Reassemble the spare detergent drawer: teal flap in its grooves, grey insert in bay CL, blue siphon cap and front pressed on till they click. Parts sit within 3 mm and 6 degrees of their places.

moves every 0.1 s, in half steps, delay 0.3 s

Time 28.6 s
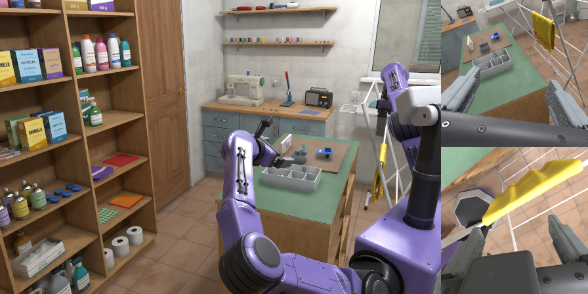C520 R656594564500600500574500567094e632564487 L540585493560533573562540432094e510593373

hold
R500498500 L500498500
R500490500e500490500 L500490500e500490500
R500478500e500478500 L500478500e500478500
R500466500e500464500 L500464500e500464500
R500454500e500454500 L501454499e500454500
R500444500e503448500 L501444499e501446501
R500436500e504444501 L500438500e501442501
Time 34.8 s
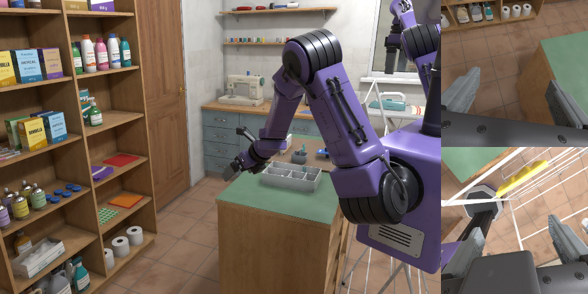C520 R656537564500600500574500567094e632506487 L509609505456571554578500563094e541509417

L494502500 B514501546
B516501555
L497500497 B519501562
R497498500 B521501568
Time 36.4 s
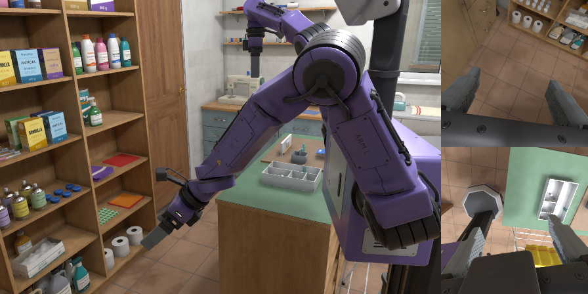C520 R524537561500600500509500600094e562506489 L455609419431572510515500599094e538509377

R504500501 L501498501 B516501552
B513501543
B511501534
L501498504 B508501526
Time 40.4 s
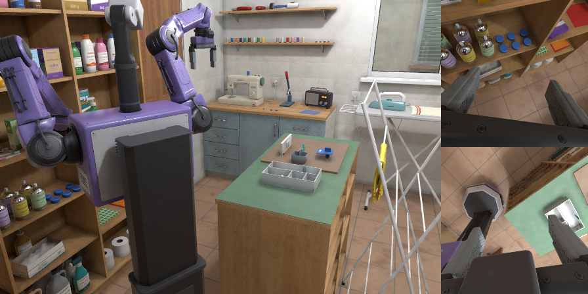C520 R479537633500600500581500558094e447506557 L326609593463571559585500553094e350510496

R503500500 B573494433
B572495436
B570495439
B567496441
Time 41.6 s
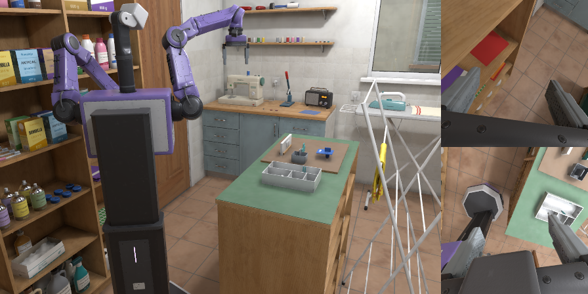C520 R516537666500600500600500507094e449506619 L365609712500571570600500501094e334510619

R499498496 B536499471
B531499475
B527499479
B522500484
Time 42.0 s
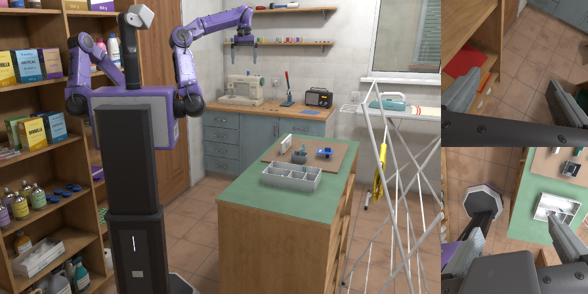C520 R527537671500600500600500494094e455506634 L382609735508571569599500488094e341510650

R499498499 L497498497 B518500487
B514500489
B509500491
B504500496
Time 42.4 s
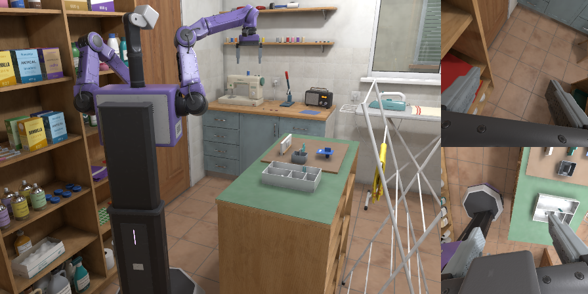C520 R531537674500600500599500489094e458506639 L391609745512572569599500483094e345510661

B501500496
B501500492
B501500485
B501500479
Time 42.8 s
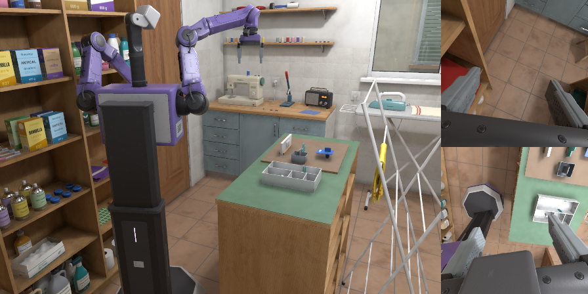C520 R533537675500600500599500488094e459506642 L393609749513572569598500481094e346510667

R503502500 B501500473
L503500500 B502500468
B502500463
B502500458
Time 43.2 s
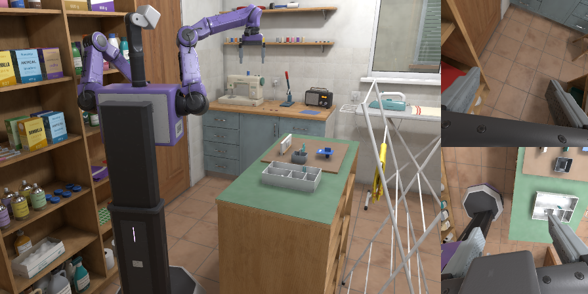C520 R535537670500600500599500483094e460506641 L399609749516571568597500477094e348510669

R500500497 B502500452
L501500499 B503500447
B504500442
B504500437
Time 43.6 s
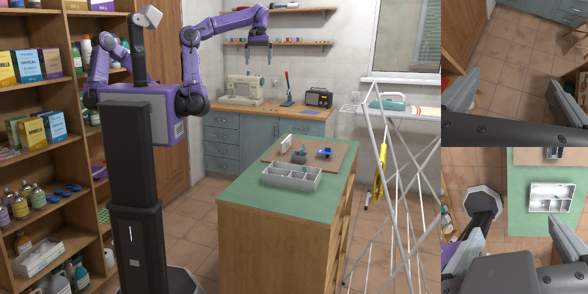C520 R543537654500600500596500471094e465506634 L417609750525571566594500465094e358510677

B504500433
B504500429
L501498499 B504500425
R500498497 B504500422
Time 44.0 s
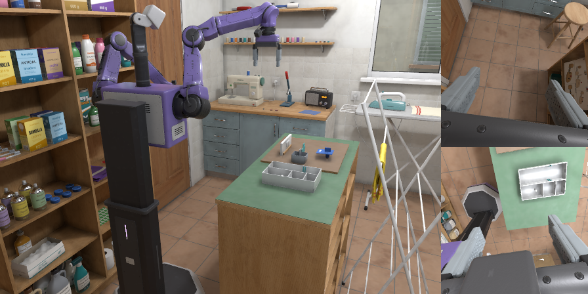C520 R549537634500600500590500457094e468506628 L440609748534571561587500451094e368510684

B505500419
B505500416
B505499413
B505499411
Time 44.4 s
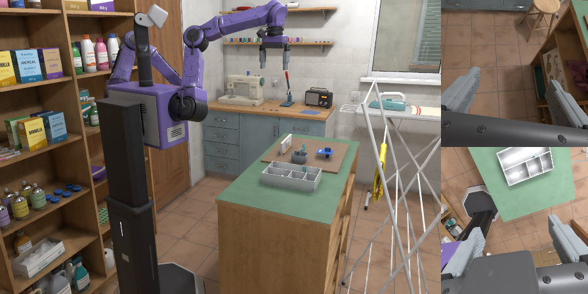C520 R552537605500600500579500439094e472506616 L470609740546571552575500434094e386510692

B505499410
R499500499 B505499410
B505499409
B506499408
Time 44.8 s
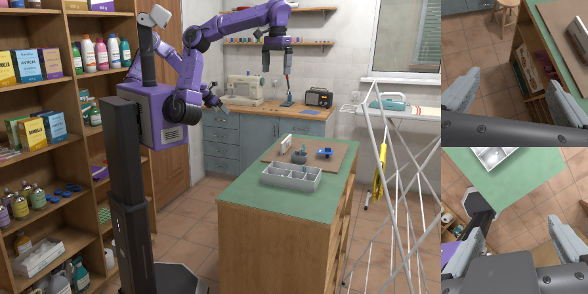C520 R548537571500600500562500421094e473506602 L502609722558571539557500418094e408510696

B506499408
B505499409
B505499410
B505499411
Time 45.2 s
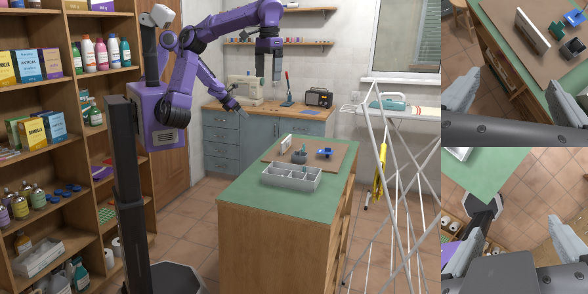C520 R535537538500600500539500408094e471506587 L529609696566571523533500406094e432510695

B505499413
B504499416
B505499419
B505499421
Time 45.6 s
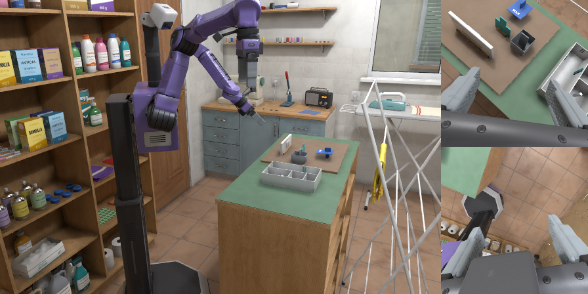C520 R511537506500600500512500401094e463506570 L550609660570571504505500400094e459510685

B504499425
B503499428
B504499432
B504499436
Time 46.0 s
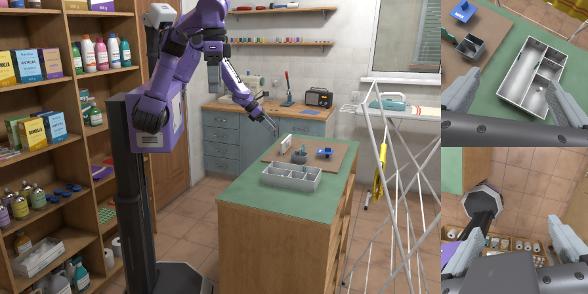C520 R487537487500600500489500401094e454506561 L559609628569571488483500401094e477510673

B503499442
L500500503 B502499447
B502499451
R500500503 B502499456
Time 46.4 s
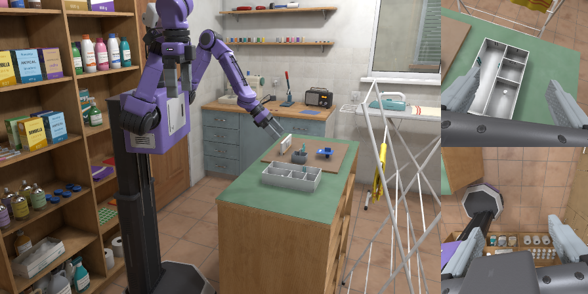C520 R465537476500600500471500404094e445506554 L561609601566571476465500406094e488510661

B502499462
L501500501 B502499469
R503500500 B501499475
B501499480
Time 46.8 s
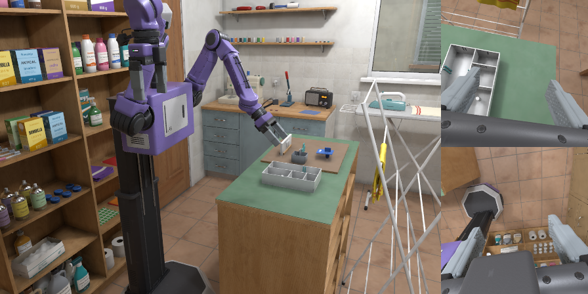C520 R449537471500600500460500408094e440506552 L560609585562571468455500411094e493510653

R501498501 B501499486
R501498501 L500500503 B500499492
hold
L500500503
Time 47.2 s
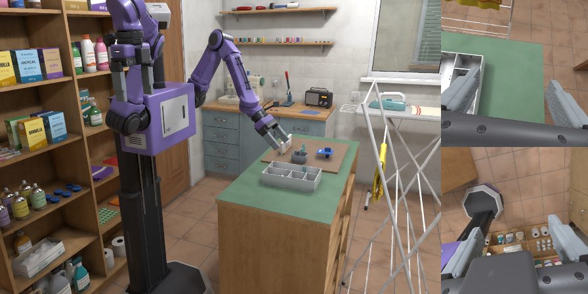C520 R441537469500600500454500411094e436506550 L558609575560571464449500414094e497510647

hold
hold
hold
L508504514500494500460 B500500500
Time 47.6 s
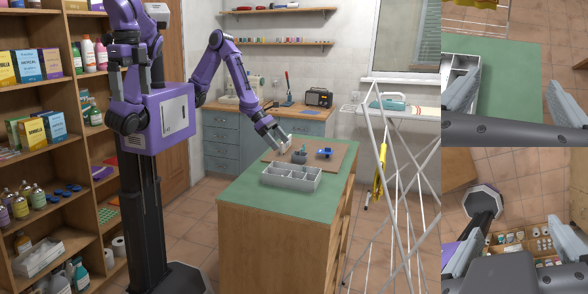C520 R440537469500600500453500411094e435506550 L558609574560571463448500415094e498510647

L516508531500486500460
L529516559500474500462
L537520578501466499500
L545526593501458499500e508504503
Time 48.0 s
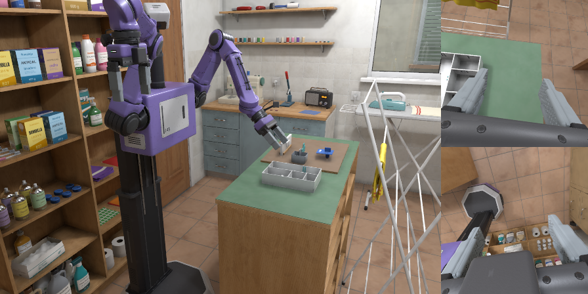C520 R440537469500600500453500412094e435506550 L559609576561571465451500413054e498510647

L548526598500456497500e508506500
L549526600500454497500
L548526601501454499500
L546526603501454499500
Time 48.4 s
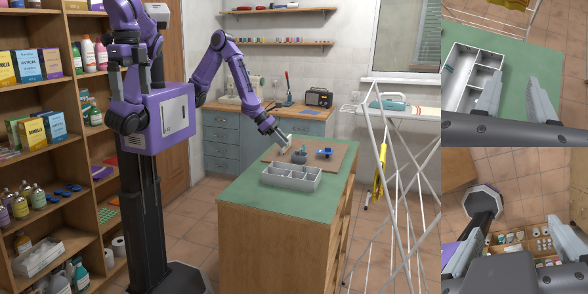C520 R440537469500600500453500412094e435506550 L565612588566571477468500405036e499510649

L548526604501454499500
L546526603503454497500e521514493
L546526603503454497500e524516491
L545526601503454497500e526520492
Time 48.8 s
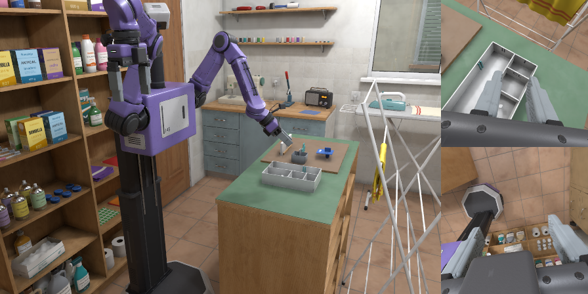C520 R440537469500600500453500412094e435506549 L574618608571571498497501400036e503513650

L545526601500454497500e528522498
L542528601501454499500
L543526603501454499500
L542526601501454499500
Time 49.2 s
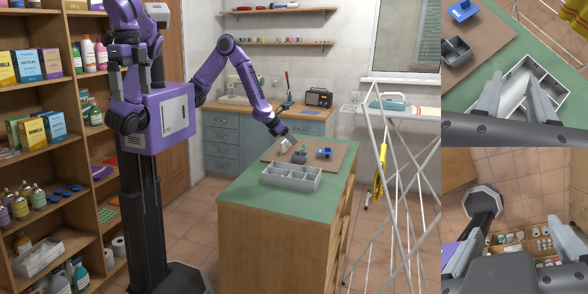C520 R440537469500600500453500412094e435506550 L581621623570570516521501402036e506515649

L542526601500454497500
L541526600500454497500
L541526600501454499500e538538508
L541526600501454499500
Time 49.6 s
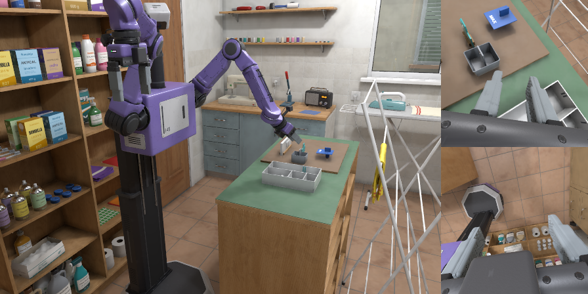C520 R440537469500600500453500412094e435506550 L588626640564569534546501411036e512519650

L539526601501454499500
L539526598500456497500
L538524597503456497500
L535522588501460499500
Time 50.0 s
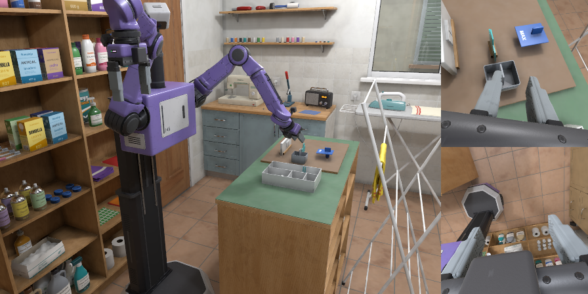C520 R440537469500600500453500412094e435506550 L596631660551568552571501429036e521528653

L530520577501464499500
L523514558500474497500
L515510541500482497500
L508504523501490499500
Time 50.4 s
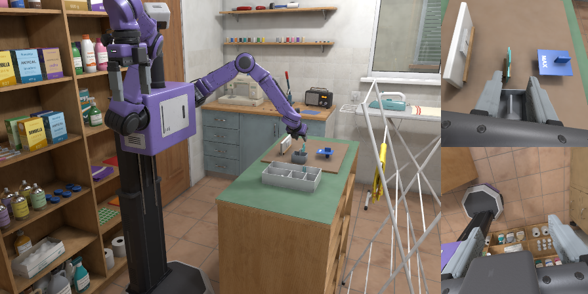C520 R440537469500600500453500412094e435506550 L602635675537568564586501449036e527537656

hold
hold
L499500499500500500500
hold
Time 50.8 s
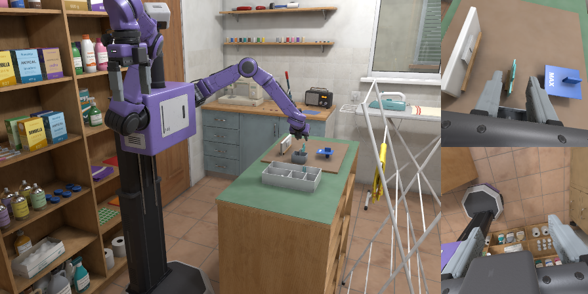C520 R440537469500600500453500412094e435506550 L604637681532567567590500456036e529540658

L501502501
L504510507
L510522516
L515538527
L518548536
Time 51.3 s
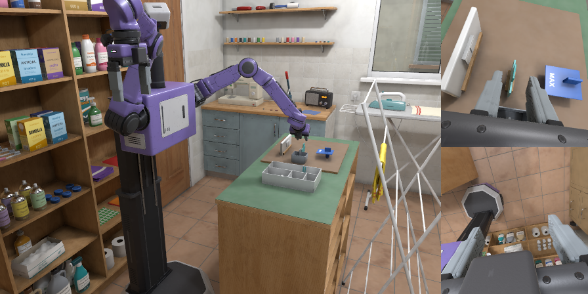C520 R440537469500600500453500412094e435506550 L604637681532567567590500457036e529541658

L518550539499502499500
L515544533
L511532526
L508522517e507522499
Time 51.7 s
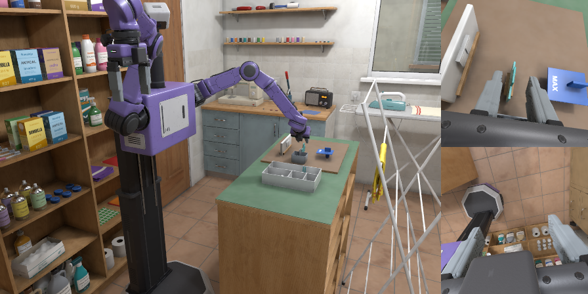C520 R440537469500600500453500412094e435506550 L606642684532567567590501457036e531546659

hold
L503506503
hold
hold
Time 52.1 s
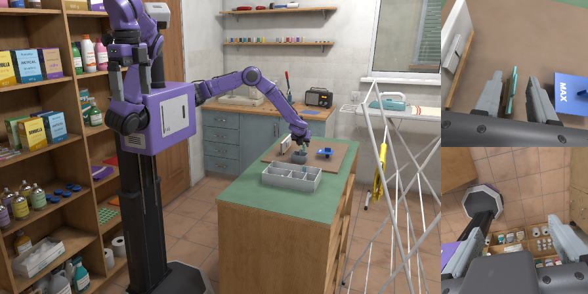C520 R440537469500600500453500412094e435506550 L609649690533567566590500456036e533552661

hold
L500500500500500500464
hold
hold
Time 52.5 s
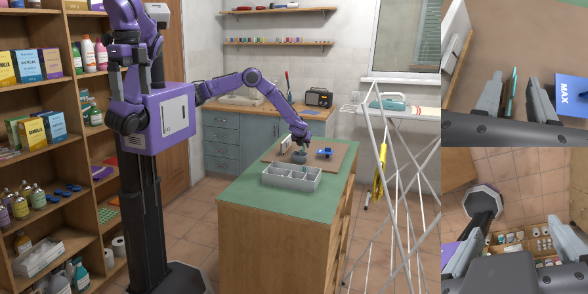C520 R440537469500600500453500412094e435506550 L609649690533567566590500456036e533552660

hold
hold
hold
L501480499
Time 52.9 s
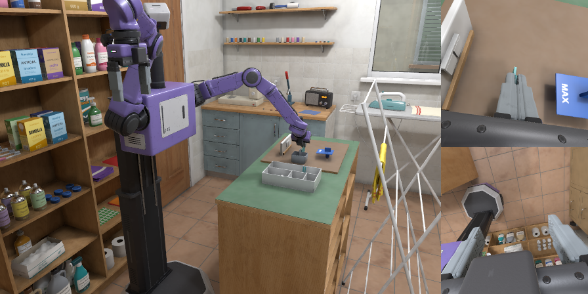C520 R440537469500600500453500412094e435506550 L609649690533567566590500456003e533552660

L501460499
L499428493
L496406482
L489400457
L483408433
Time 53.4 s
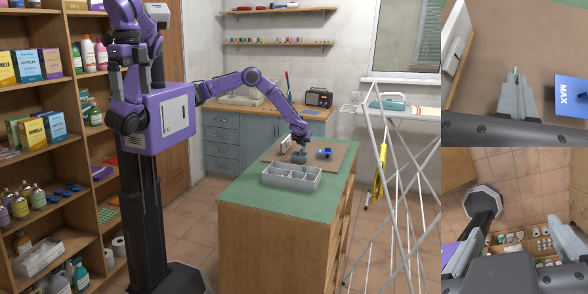C520 R440537469500600500453500412094e435506550 L609647690532567566590500456003e532550661

L476436406
L471462389
L470490379e490490432
L470506376e493502426
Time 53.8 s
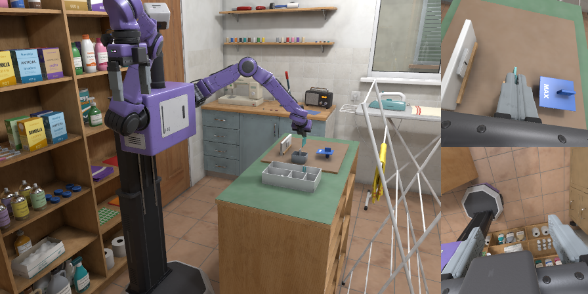C520 R440537469500600500453500412094e435506550 L607630682534567566590499456003e527537659

L470516376
L470518376
L468518378
L470518379
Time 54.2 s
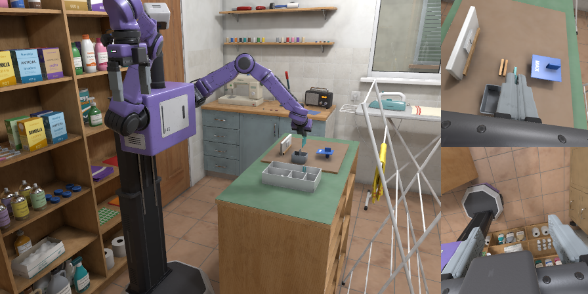C520 R440537469500600500453500412094e435506550 L603627665533567566590499456003e525535650

L470520379
L471520381
L474518392
L476514406
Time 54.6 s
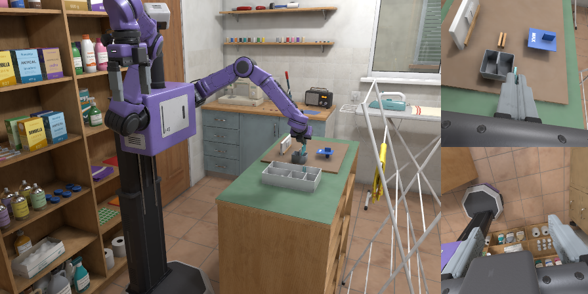C520 R440537469500600500453500412094e435506550 L598630644533567566590499456003e524539639

L483510430
L487508452
L493504473
hold
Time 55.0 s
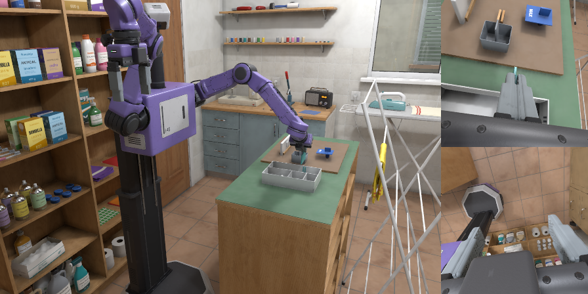C520 R440537469500600500453500412094e435506550 L593633625533567566590500456003e523544628

L500500497
hold
hold
L501512501501500501500
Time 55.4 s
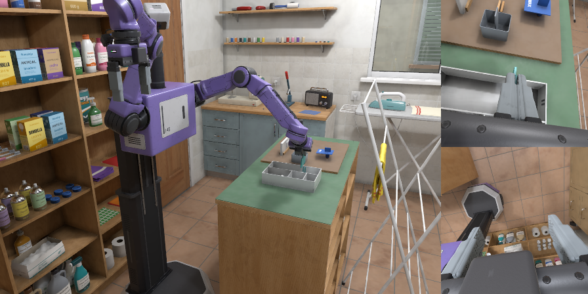C520 R440537469500600500453500412094e435506550 L592634618533567566590500456003e522547625

L501524504
L501532504e503522489
L500530503
L500526500
L499522499
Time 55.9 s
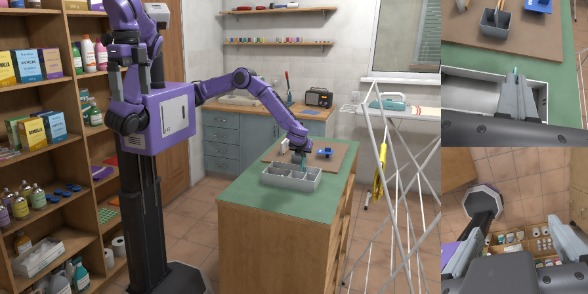C520 R440537469500600500453500412094e435506549 L592637618532567567590501456003e523549624

L500516500
hold
hold
hold
